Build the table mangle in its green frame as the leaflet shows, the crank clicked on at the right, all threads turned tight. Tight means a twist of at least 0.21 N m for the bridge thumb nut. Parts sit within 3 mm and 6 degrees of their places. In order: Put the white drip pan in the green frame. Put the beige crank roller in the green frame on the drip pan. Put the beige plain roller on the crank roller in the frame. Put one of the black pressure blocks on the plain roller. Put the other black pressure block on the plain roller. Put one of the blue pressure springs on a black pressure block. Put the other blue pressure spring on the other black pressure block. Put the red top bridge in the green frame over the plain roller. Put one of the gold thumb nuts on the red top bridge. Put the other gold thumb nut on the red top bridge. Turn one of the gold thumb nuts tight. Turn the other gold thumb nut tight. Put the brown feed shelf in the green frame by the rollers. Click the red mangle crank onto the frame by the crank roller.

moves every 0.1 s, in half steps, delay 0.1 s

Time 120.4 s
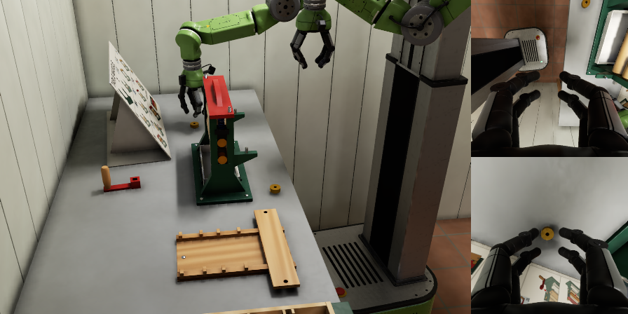C529 R464675646502600500568499426031t519477647i518523647m482523647r482477647e536588654 L553616596501600501401501490030t519523646i518477646m482477646r482523646e615580559

hold
hold
hold
hold
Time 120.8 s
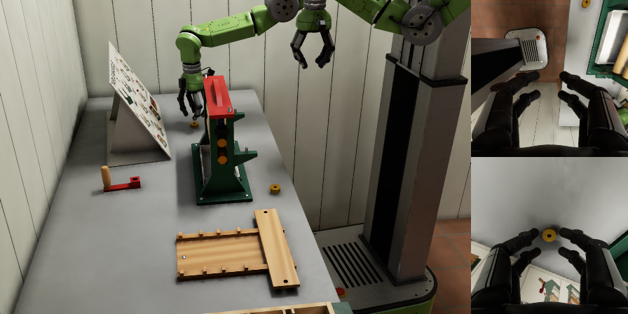C529 R464677646500600500569500427031t519477647i518523647m482523647r482477647e536588654 L553616596501600501401501490030t519523646i518477646m482477646r482523646e615580559

R500516500
R499532498498498501500
R499536498
R500530500
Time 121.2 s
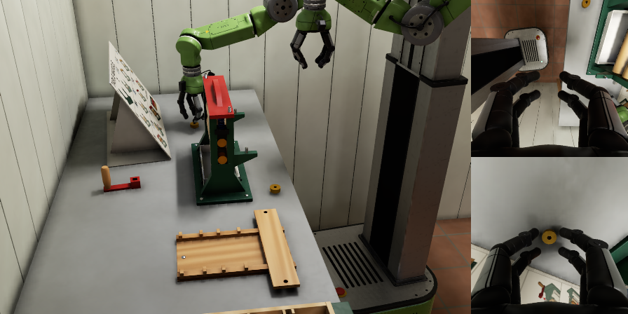C529 R464680646500600500569500428031t519477647i518523647m482523647r482477647e535589654 L553616596501600501401501490030t519523646i518477646m482477646r482523646e615580559

R503526501
R503520501
R502510499
R502502499
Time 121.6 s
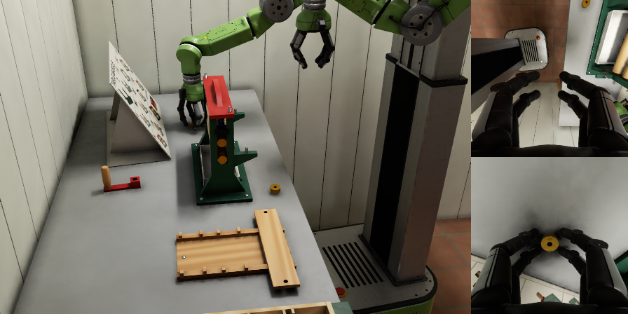C529 R463686646500600500569500428031t519477647i518523647m482523647r482477647e532588654 L553616596501600501401501490030t519523646i518477646m482477646r482523646e615580559

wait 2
Rt500501499
Rt500504500i500497500m500497500r500503500
Rt500506500i500495500m500495500r500505500
Ri500495500m500495500r500505500
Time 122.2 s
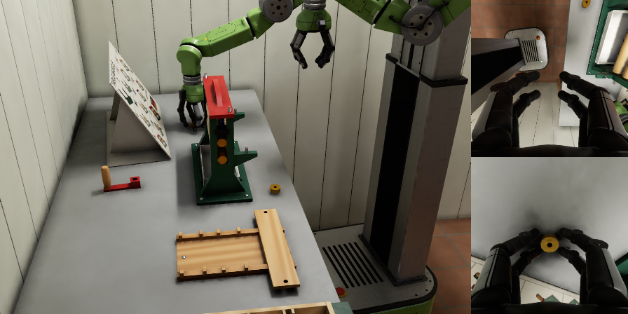C529 R463687646500600500569500428027t519479647i518522647m482521647r482478647e531588654 L553616596501600501401501490030t519523646i518477646m482477646r482523646e615580559

Rt500505500i500495500m500495500r500505500
Rt500505500i500495500m500495500r500505500
Rt500505500i500495500m500495500r500505500
Rt500505500i500495500m500495500r500505500
